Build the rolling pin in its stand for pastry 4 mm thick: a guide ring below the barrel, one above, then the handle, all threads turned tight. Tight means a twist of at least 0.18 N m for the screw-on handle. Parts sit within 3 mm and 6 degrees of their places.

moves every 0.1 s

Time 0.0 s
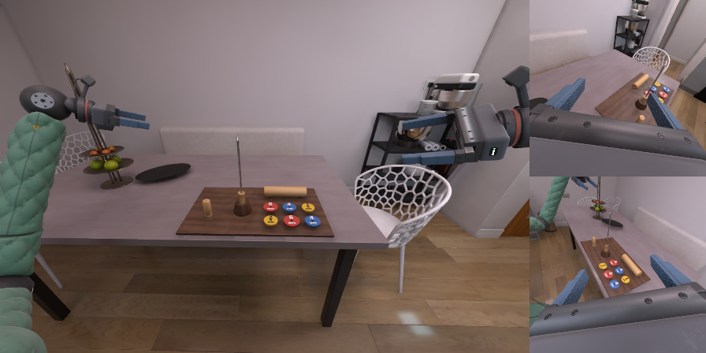C528 R575529345424532557543460581110e657624278 L397529406576531556557507418110e335616309

R501499499500500500460 L501498498
R500501500500501500460
R498505501499502500460
R494513505497504501475
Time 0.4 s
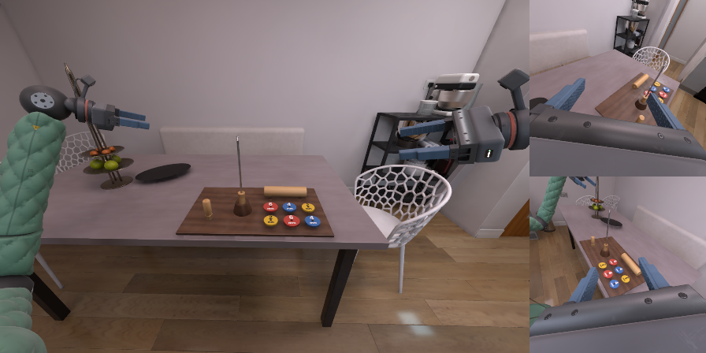C528 R575530346425533558545461580072e657625277 L397529406577531556557507418110e335616309

R490522510495507501500
R487531515493510501500
R484537518492513501500e491517496
R483541519491514502500e488520497
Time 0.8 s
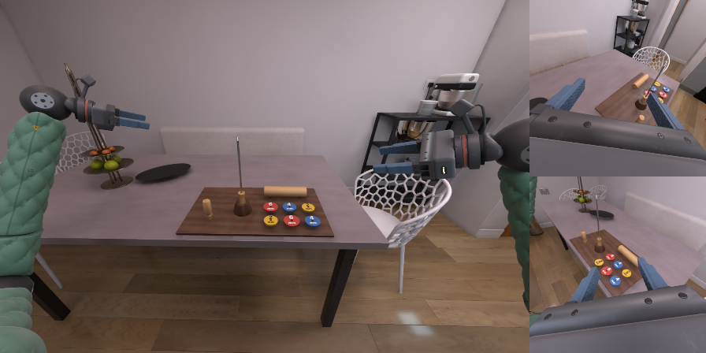C528 R569543352433537564556469577068e655630275 L397529406577531556557507418110e335616309

R482543520491514502500e486520499
R481544520491514502500e485519500
R482542520491514501500e483518503
R482543519491514501500e481518505
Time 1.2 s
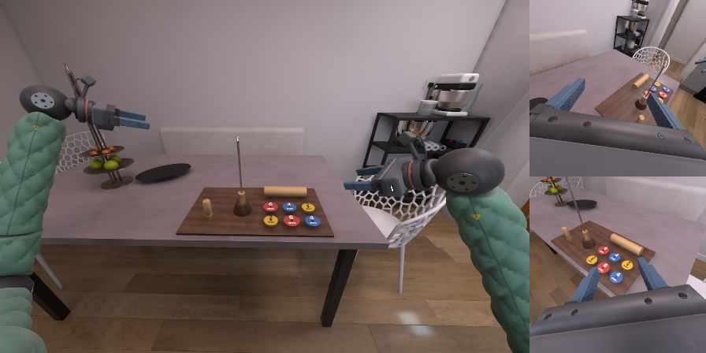C528 R560564362447546572573482566068e649638275 L398530406576531556557507418110e335617309

R482543519491514501500e479519507
R482543519491514502500
R482542519490514502500
R482544519490514502500
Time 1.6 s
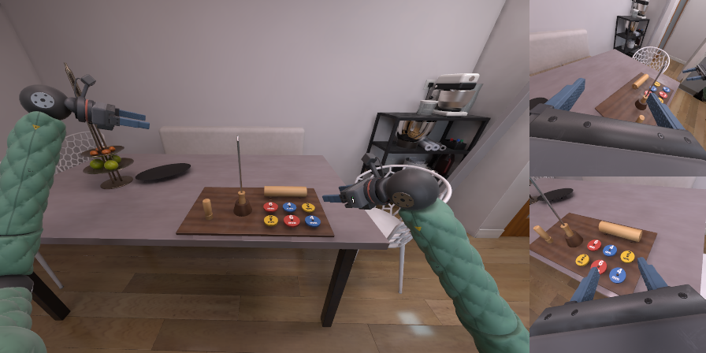C528 R553582371460555574585492552068e641645277 L398529406576531556557507418110e335616309

R482543519491514501500
R484540517492513501500
R486533514493511501500
R489525510494508501500
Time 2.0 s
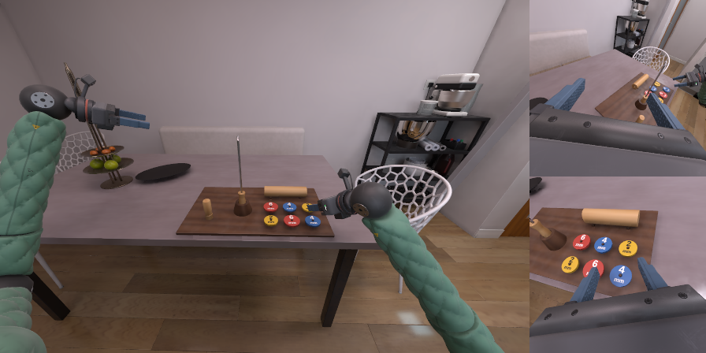C528 R547597378471562573593498538068e631651280 L398529406577531556557507418110e335616309

R493515506496505501500e484508505
R497507502498503500500
hold
R501499499
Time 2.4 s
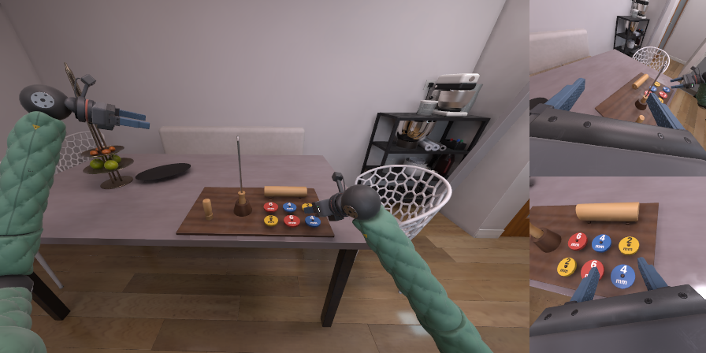C528 R544602379475564572594500533068e627653281 L398529406577531556557507418110e335616309

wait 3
R501498499
R501497498
R501497498
hold
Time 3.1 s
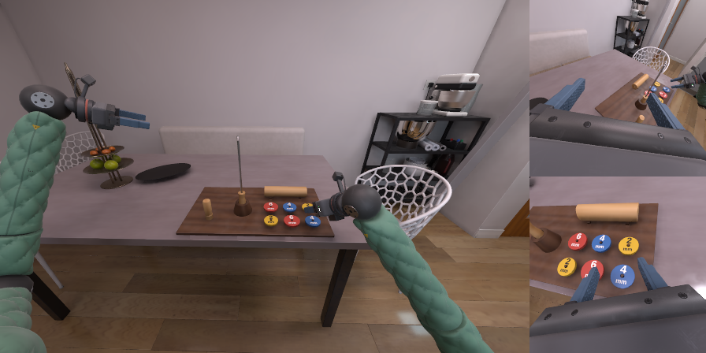C528 R545601379475564572594500533068e628653282 L398529406577531556557507418110e335616309

hold
R501503500
R500509501
R499518503
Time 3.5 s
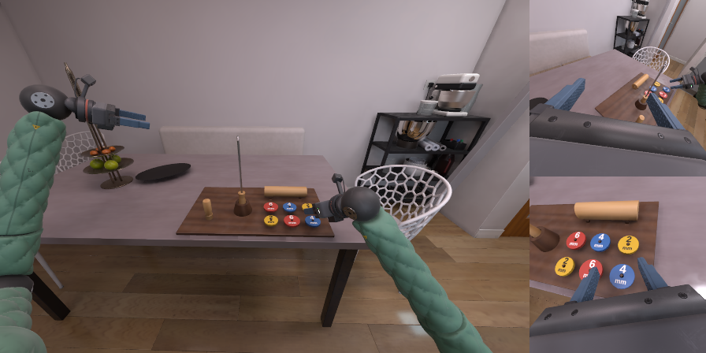C528 R545604380475564572594500533068e628654280 L398529406577531556557507418110e335616309

R499526504
R500528503
R500525500500500501500
R500518499
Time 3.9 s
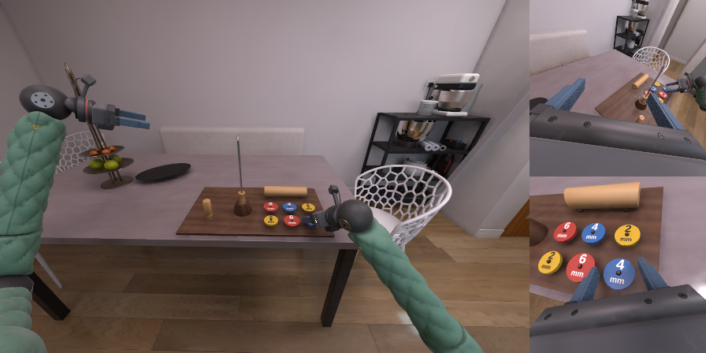C528 R544616381474564572594500533068e628659274 L398529406577531556557507418110e335616309

R500513499
hold
R501501499
hold
R501498499500500500476
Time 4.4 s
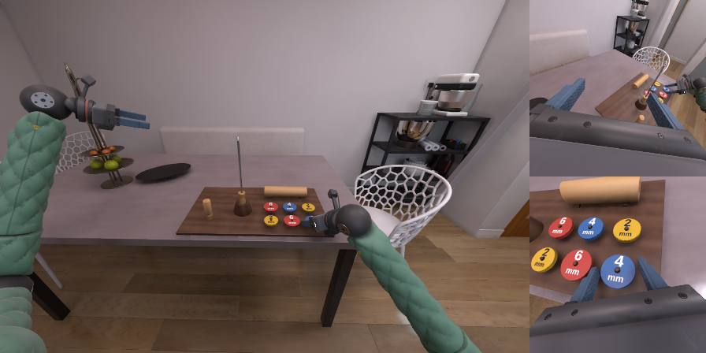C528 R544618381474564572594500533068e628660271 L398529406577531556557507418110e335616309

R500498499
hold
hold
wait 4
R501494499
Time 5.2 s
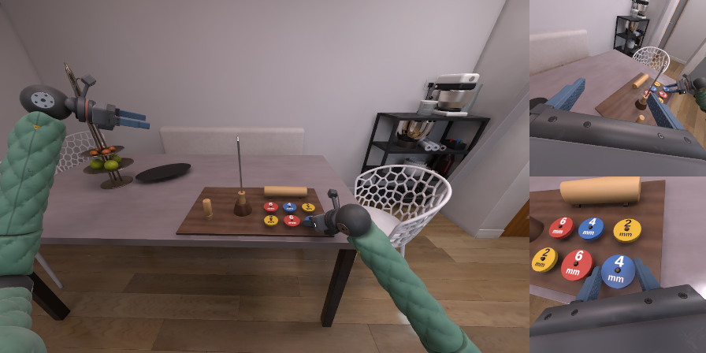C528 R544618381474564572594500533056e628660271 L398529406577531556557507418110e335616309

R501487499
R500477499
R497469500e493489523
R488461503500498500500e487484534
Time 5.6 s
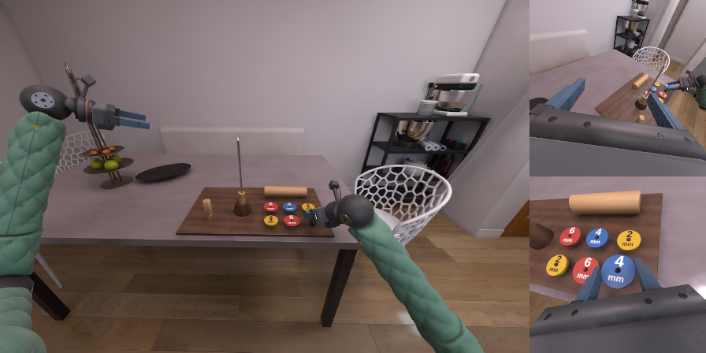C528 R543608382474564572594500533056e627657277 L398529406577531556557507418110e335616309

R479457506499496499500e483480543
R473456507499495499500
R471456507499495500500
R469454507500494500500
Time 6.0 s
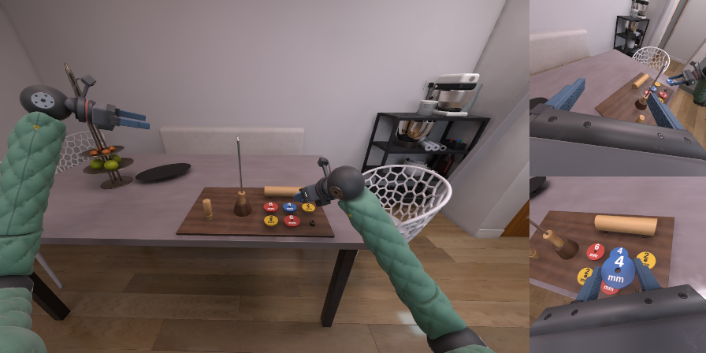C528 R532590385470566569592500540056e620647295 L398530406576531556557507418110e335616309

R470455507500494500500e487462543
R471455508499494500500e494454542
R471455508499495499500e488455540
R471455507499495500500e478464536
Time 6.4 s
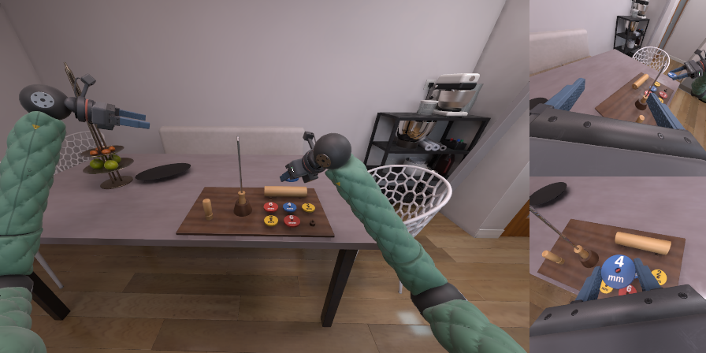C528 R519572389465567566588500547056e615630313 L398529406576531556557507418110e335616309

R470455507500494500500e483456534
R471456507500494500500e490449531
R471454507500495500500e484450530
R470456507499495500500e474461527
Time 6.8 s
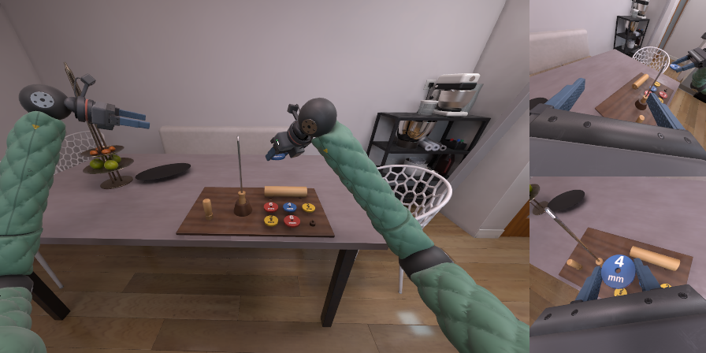C528 R506554392460568562584500554056e609610326 L398529406576531556557507418110e335616308

R469457508499495500500e468463526
R466460509499495500500e468466523
R463463510500495500500e465468521
R459468511500496500500e461471519
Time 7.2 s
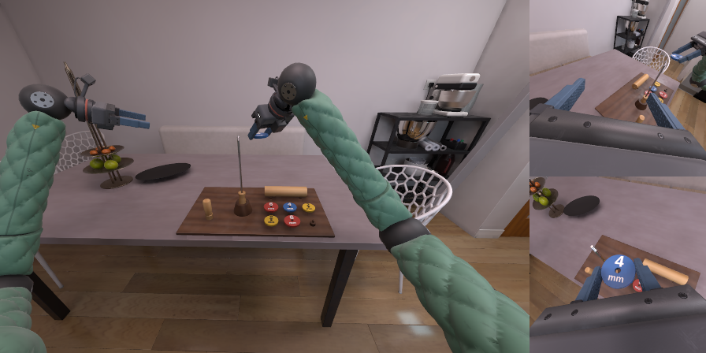C528 R491538397456569558580500560056e596594336 L398529405576531556557507418110e335616308

R458477512500497500500e463477515
R461491511e468488510
R467503509501499500500e474498506 L501498499
R482511505
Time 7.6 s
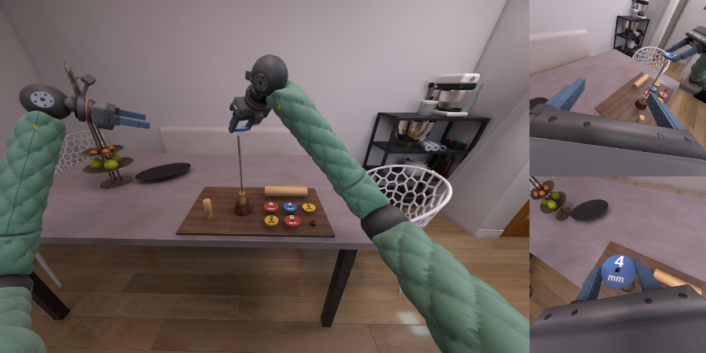C528 R476536402456570556578500562056e584587341 L398529406577531556557507418110e336616308

R494511501
R500505499
hold
hold
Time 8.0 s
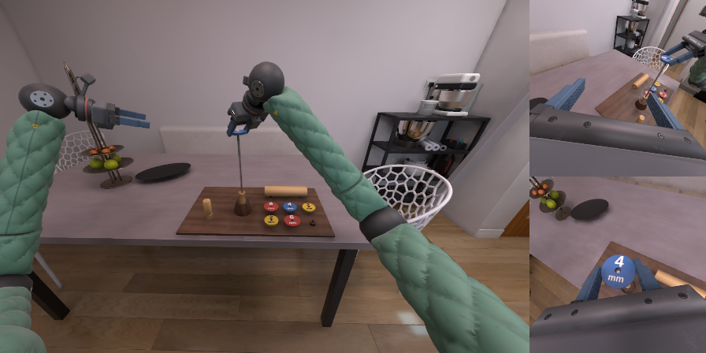C528 R475539402455569557579500562056e583589341 L398529405576531556557507418110e335616308

hold
R501499498
R501500498
R500502499
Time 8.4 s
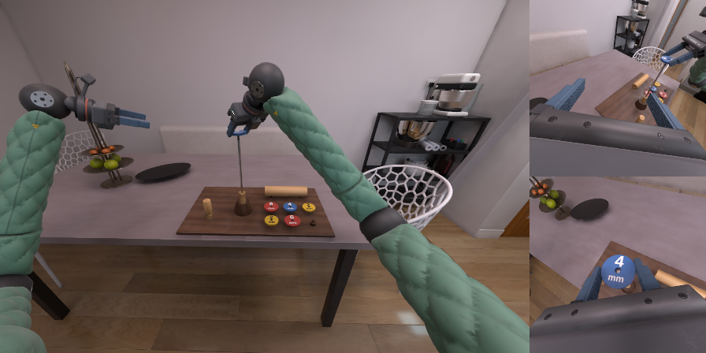C528 R475539402455569557579500562056e583589341 L398529405577531556557507418110e335616308

R500503499
R501504499
R501504498
R500503499
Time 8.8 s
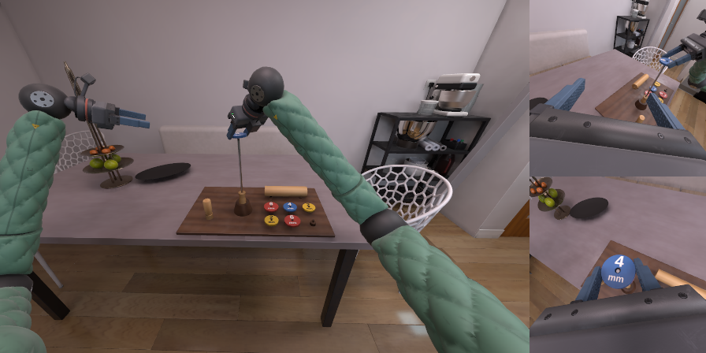C528 R475541402455569557579500562056e583591340 L398529405577531556557507418110e335616308

R500503499
R500503500
R500503499
R500503499
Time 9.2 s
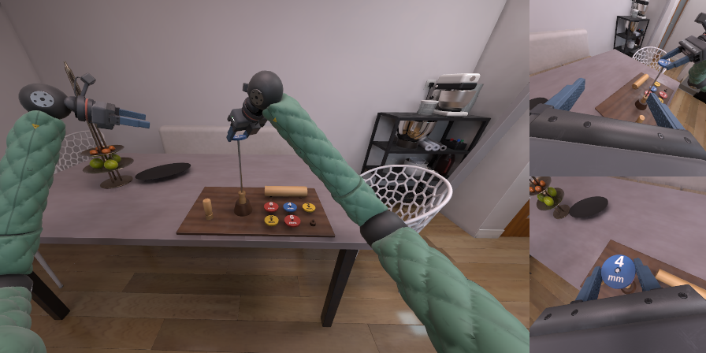C528 R474543402455569557579500562056e583592340 L398529405577531556557507418110e335616308

R501504499
R501503499
hold
hold
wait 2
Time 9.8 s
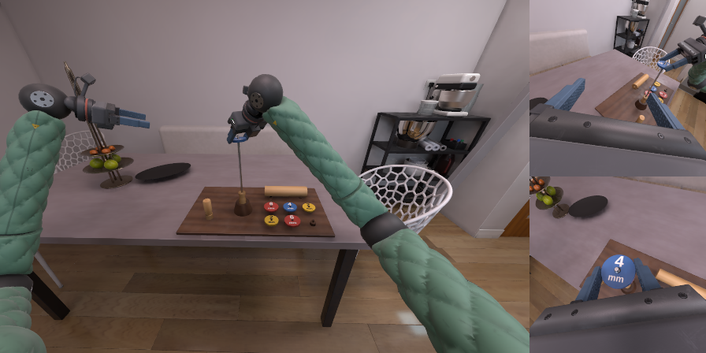C528 R474545403455569557579500562056e584593340 L398529405577531556557507418110e335616308

R501503498501499501500
R501508498502499502500
R502513498503500503500
R501517497504500503500e502525492
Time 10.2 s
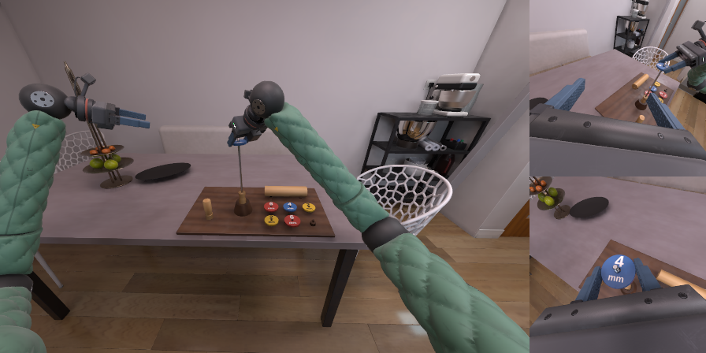C528 R475548402453567558578500562056e586597338 L398529406577531556557507418110e335616308

R501526498503500502500e502529490
R501534498e504531488
R501540499e505531487
R501542499
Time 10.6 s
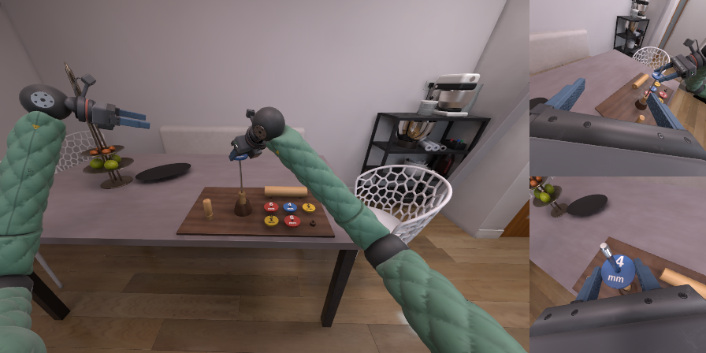C528 R475560402452564560578500562056e588610333 L398530406577531556557507418110e335616308

R500543499
R501543499
R501542498
R501541498
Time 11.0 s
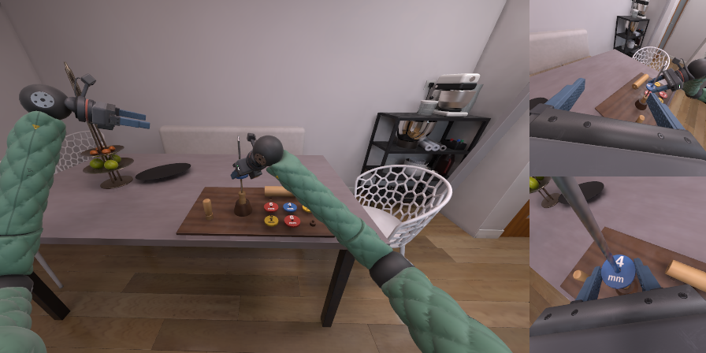C528 R475581402452564560578500562056e592621327 L398530406577531556557507418110e335616308

R500538498e501527485
R501530499
R500522499
R501513499
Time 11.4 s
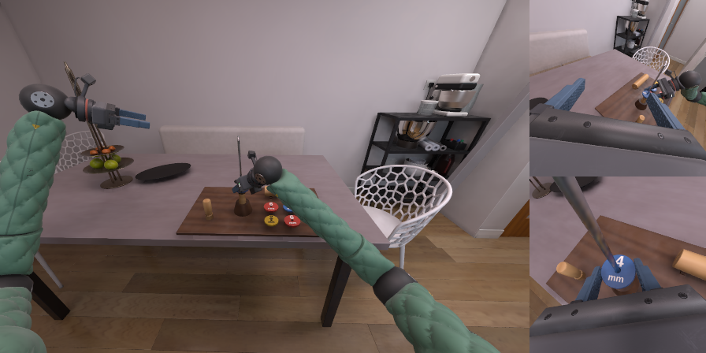C528 R475595402452564560578500562056e593630322 L398529406577531556557507418110e335616308

R500508499
R501506499
hold
hold
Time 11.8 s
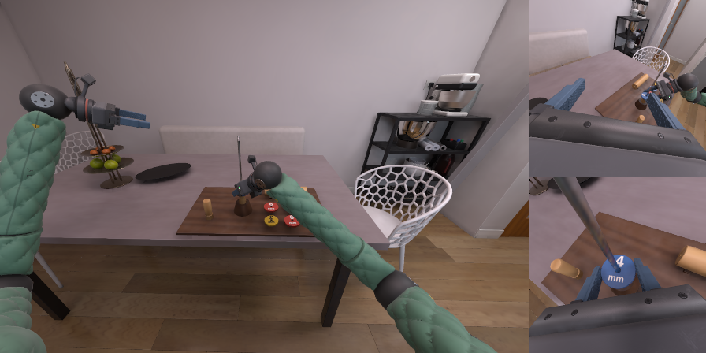C528 R475598402452564560578500562056e594632320 L398529406577531556557507418110e335616309

hold
R500499499500500500514
hold
hold
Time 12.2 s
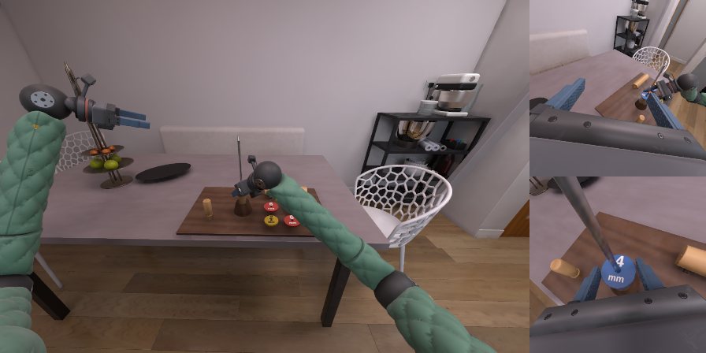C528 R475598402452564560578500562062e594632321 L398529406577531556557507418110e335616309

hold
R501498498
R505497494500499499500
R509497489499498497500
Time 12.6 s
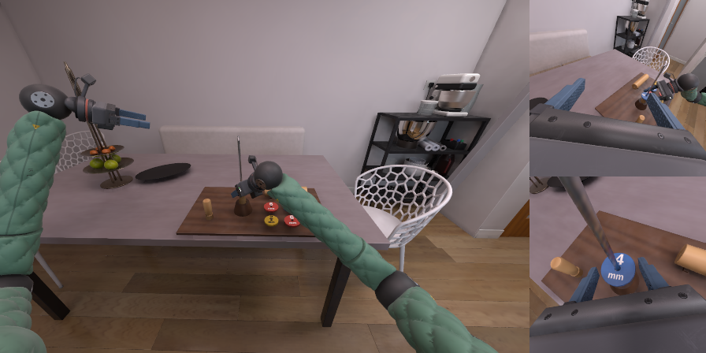C528 R476598401453565559578499563070e594632320 L398529406577531556557507418110e335616308

R517496480499497494500
R523495475498495491497
R527496481497493488500
R528497491496491485500
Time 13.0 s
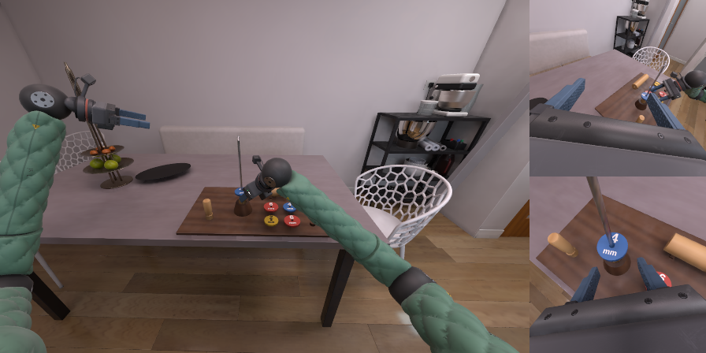C528 R485597393458573553572491569067e603627320 L398529406577531556557507418110e335616309

R526499503496490483500
R523500512495490483500
R521500517495490484500e503471513
R522500520496490484500e501471513
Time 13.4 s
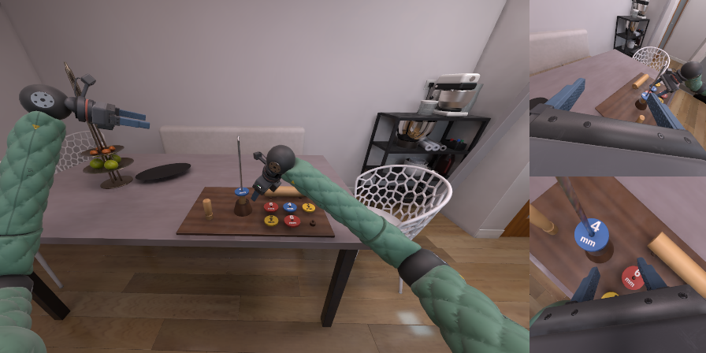C528 R494598399470585543557480580067e608614325 L398529406577531556557507418110e335616308

R521500519496490484500e500471512
R522500520496491483500
R521499519496491484500
R522500520496490483500
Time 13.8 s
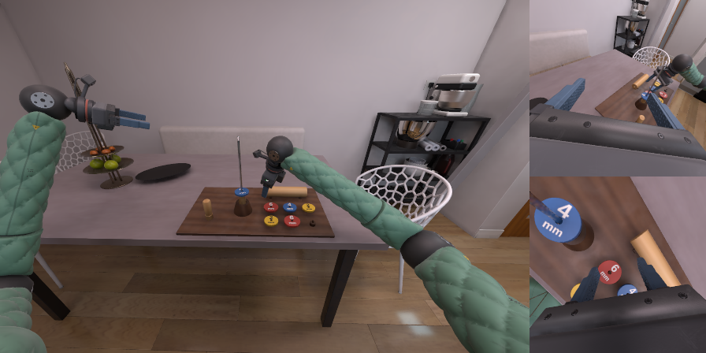C528 R503599407486593534540474588067e610601329 L398530406576531556557507418110e335616308

R522499520497490484500e499466511
R521498520497491484500e501457511
R523498520496491484500e500456510
R522498520496491484500e495457510
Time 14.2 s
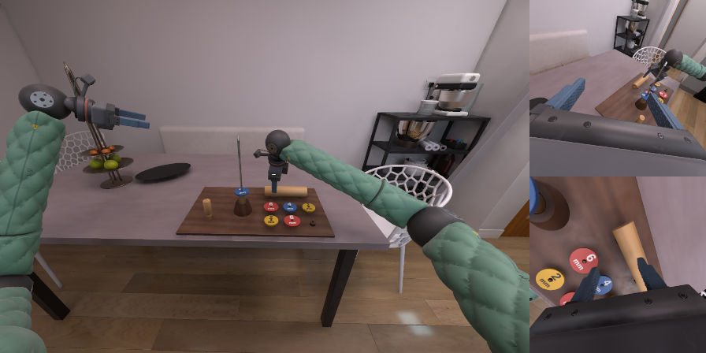C528 R512599416504596528520472594067e611584333 L398529405576531556557507418110e335616308

R521499520497491484500e493458509
R519497519497491485500e490464508
R516497514497493489500e491472506
R511498509498495492500e491479505
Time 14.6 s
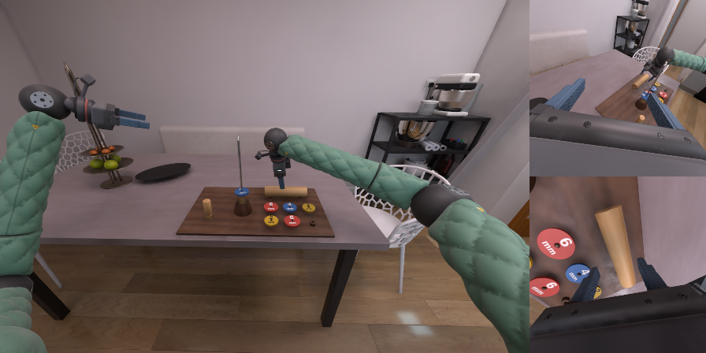C528 R519599423518595525505474596067e610568336 L398530405576531556557507418110e335616308

R506498504
R502497500
hold
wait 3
R500499499
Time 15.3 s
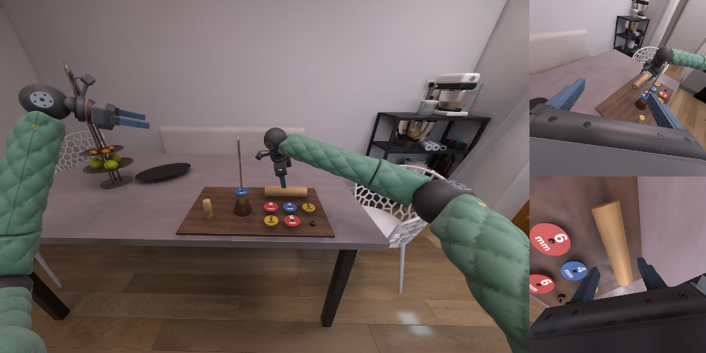C528 R520599424521595525502474597067e609565336 L398529405577531556557507418110e335616308

R499499499
hold
hold
hold
R502503500
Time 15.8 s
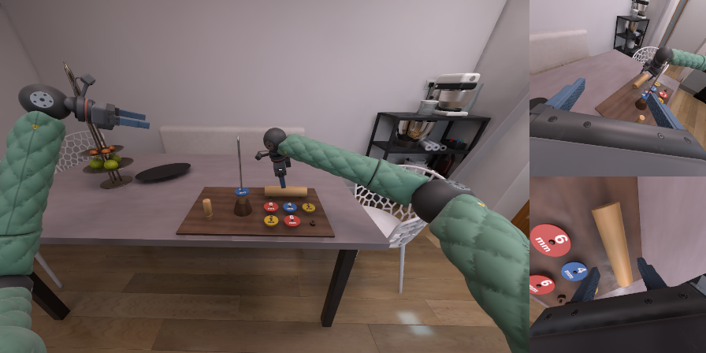C528 R520599425521595525502474597067e609565336 L398529405577531556557507418110e335616308

R504510502
R506522505
R508530507
R509531507
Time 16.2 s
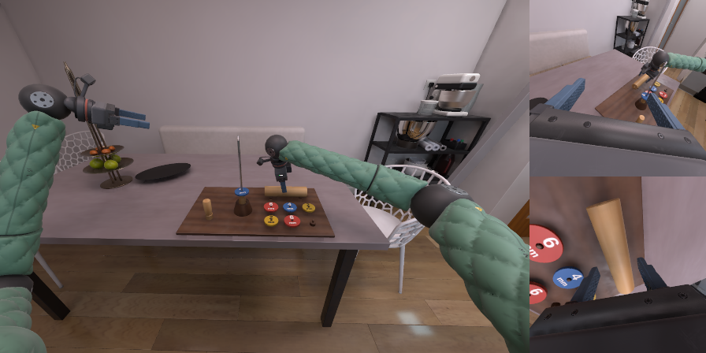C528 R522608427521595524502475597067e610569335 L398529405577531556557507418110e335616308

R508527506
R506520504
R503514503
R502506501
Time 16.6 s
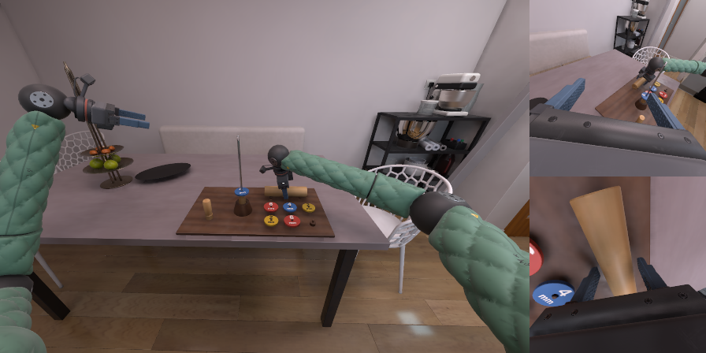C528 R524617429521595524502474597067e610574335 L398529405577531556557507418110e335616308

hold
hold
R501498499500500499469
hold
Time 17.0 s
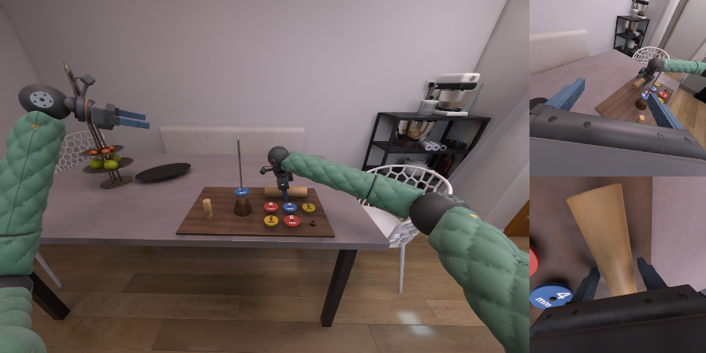C528 R525618429522595524502475597064e610574335 L398529405577531556557507418110e335616308

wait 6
R501498499
hold
hold
R501493499
R501486499501500501500
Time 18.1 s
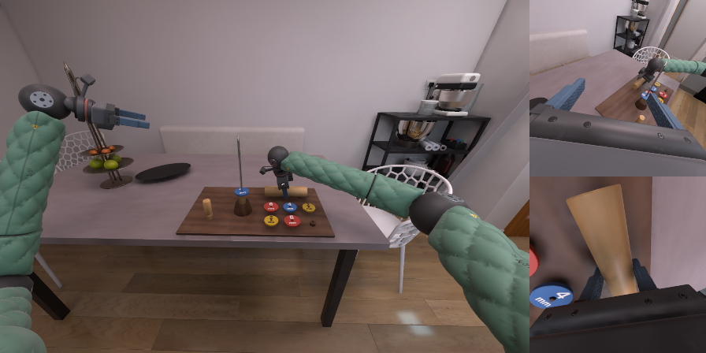C528 R525618429522595524502475597049e610574335 L398529405577531556557507418110e335616308

R500475498
R498466497501501502500
R494460496502502507500
R490458494504504512500e502501499
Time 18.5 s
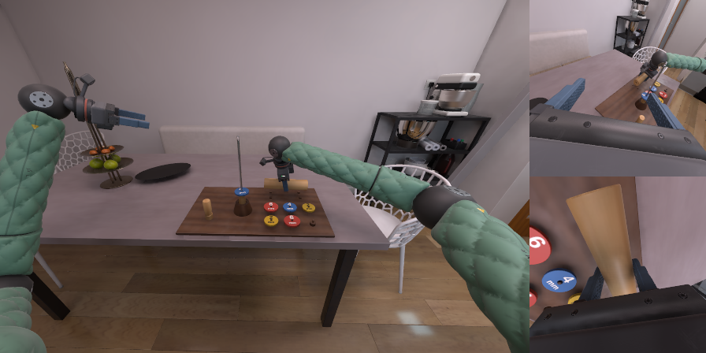C528 R524606429518595526505473596049e611569335 L398529405577531556557507418110e335616308

R488460493505505515500e504505498
R486461493505505516500
R486462493506505516500
R486462493506506517500
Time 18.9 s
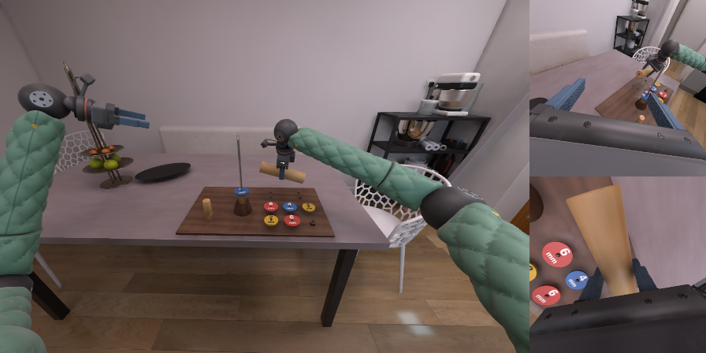C528 R519591427501595531517469594049e615569333 L398529405577531556557507418110e335616308

R486463493506506517500
R486462493505505517500
R486462493505505516500
R486461493506505516500
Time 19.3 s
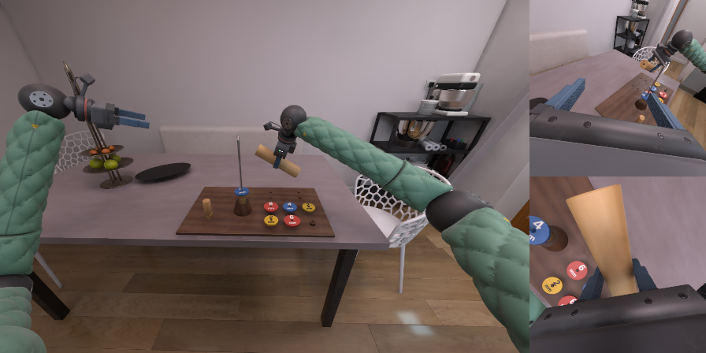C528 R512575424479589541534468588049e618571332 L398529405577531556557507418110e335616308

R486460493506506517500
R487461492506506517500e497513500
R488462493506505516500e495513501
R487461493506505516500e495511501
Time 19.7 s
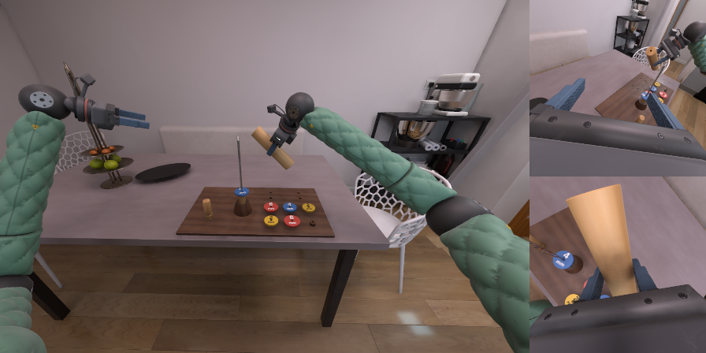C528 R506559422463578550548470582049e618575331 L398529405577531556557507418110e335616308

R487460493506505517500e494508502
R487460492506506517500e494508502
R487461492505506517500
R485460491506505517500
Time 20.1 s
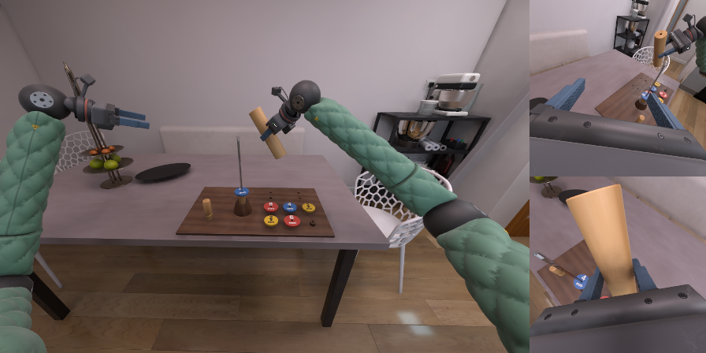C528 R500543419450563560562477575049e617577331 L398529405577531556557507418110e335616308

R484461490506505517500
R483462489506505516500
R482461489506506517500
R482462488506506516500
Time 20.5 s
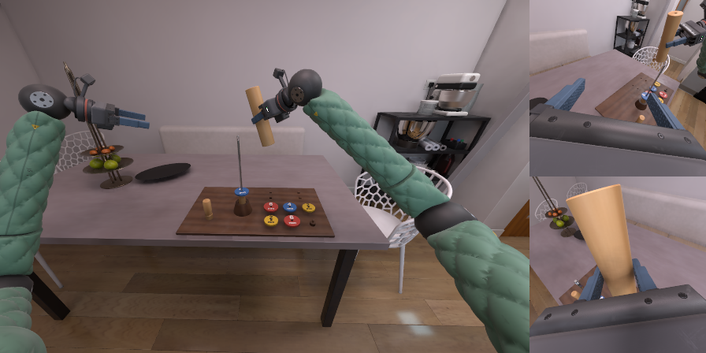C528 R493528415442545568572487569049e613579333 L398529405577531556557507418110e335616308

R482464488506505516500
R484466488505505515500
R488474491504503511500
R493482493503502507500
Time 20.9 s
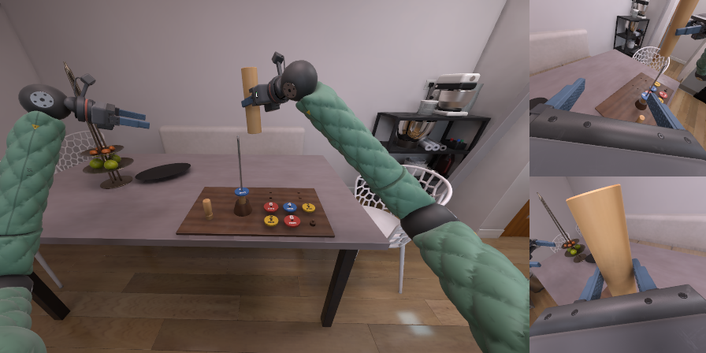C528 R486515412440528575578498563049e607582335 L398529405577531556557507418110e335616308

R497491496
hold
hold
hold
R498498496
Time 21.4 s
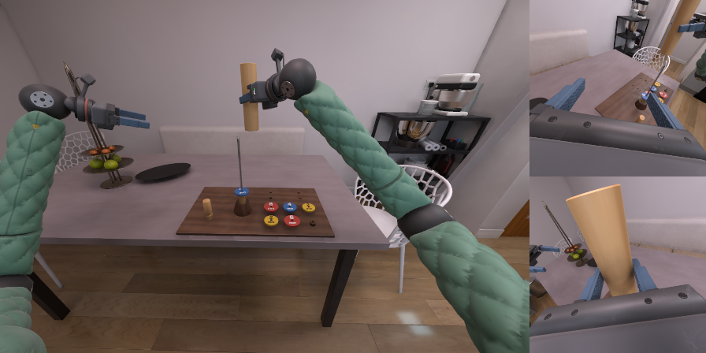C528 R485513411440525576578499562049e605582336 L398529405577531556557507418110e335616308

R494498494
R487498490
R483498487501500501500
R481500485
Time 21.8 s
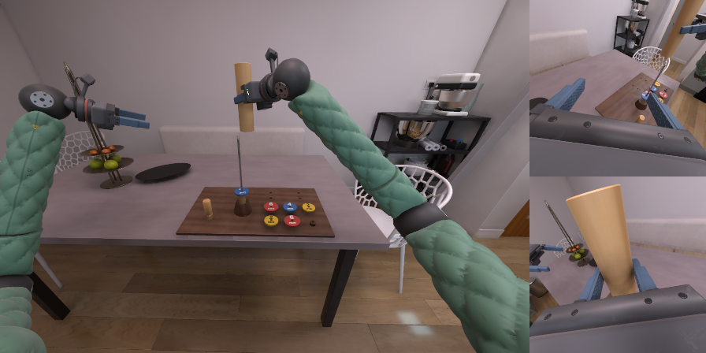C528 R480513408440525576578499562049e602582337 L398529405577531556557507418110e335616308

R482502485
R486502488
R492502493
hold
